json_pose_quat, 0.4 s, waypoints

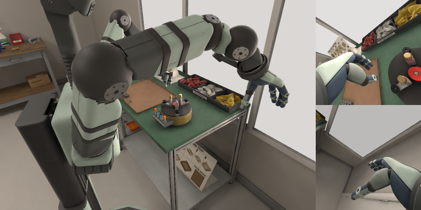R 525 -250 458, 0 0 -100, 100 0 0, 81, tips 13 -10 103, 18 89 104, 3 89 105, -11 90 102. L 452 438 195, 0 0 -100, -63 -77 0, 24, tips 13 -21 104, 20 -58 105, 5 -58 105, -9 -34 56. Base. Camera 180 -625 762, 16 83 -54, 97 -23 -7
{"right": {"position": [0.525, -0.250, 0.458], "rotation": [0.001, -0.707, -0.707, 0.001], "gripper": 0.081, "thumb": [0.013, -0.010, 0.103], "index": [0.018, 0.089, 0.104], "middle": [0.003, 0.089, 0.105], "ring": [-0.011, 0.090, 0.102]}, "left": {"position": [0.452, 0.438, 0.195], "rotation": [0.002, 0.942, -0.337, 0.001], "gripper": 0.024, "thumb": [0.013, -0.021, 0.104], "index": [0.020, -0.058, 0.105], "middle": [0.005, -0.058, 0.105], "ring": [-0.009, -0.034, 0.056]}, "base": [0.000, 0.000, 0.000]}

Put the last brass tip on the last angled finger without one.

{"right": {"position": [0.525, -0.249, 0.458], "rotation": [0.000, -0.707, -0.707, 0.001]}, "left": {"position": [0.351, 0.527, 0.154], "rotation": [0.000, 0.981, -0.192, 0.002], "thumb": [0.013, -0.022, 0.104], "index": [0.020, -0.057, 0.105], "ring": [-0.008, -0.034, 0.055]}}
